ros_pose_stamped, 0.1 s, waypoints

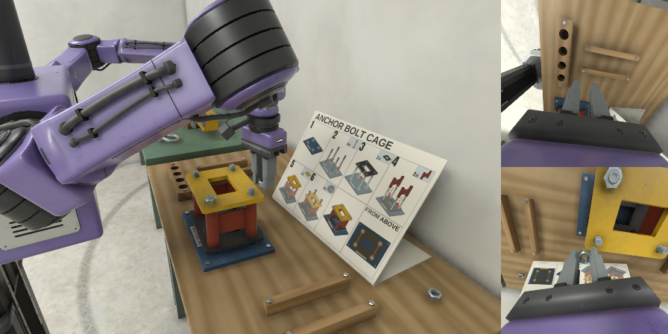R 470 -106 193, 1 -1 -100, -22 97 -1, 23. L 459 307 212, 0 0 -100, 100 -9 0, 20. Base. Camera 145 -677 538, 41 80 -43, 89 -46 -1
right_pose: {position: {x: 0.4701, y: -0.1059, z: 0.1931}, orientation: {x: -0.113, y: 0.994, z: -0.003, w: 0.002}}
right_gripper: {position: 0.0232}
left_pose: {position: {x: 0.4593, y: 0.3066, z: 0.2119}, orientation: {x: 0.740, y: 0.673, z: -0.001, w: 0.001}}
left_gripper: {position: 0.0202}
base: {forward: 0.0000, left: 0.0000, turn_left: 0.000}

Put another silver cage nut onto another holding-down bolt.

right_pose: {position: {x: 0.4518, y: -0.0777, z: 0.1834}, orientation: {x: -0.186, y: 0.983, z: -0.001, w: -0.001}}
right_gripper: {position: 0.0002}
left_pose: {position: {x: 0.4594, y: 0.3062, z: 0.2121}, orientation: {x: 0.737, y: 0.676, z: 0.000, w: 0.001}}
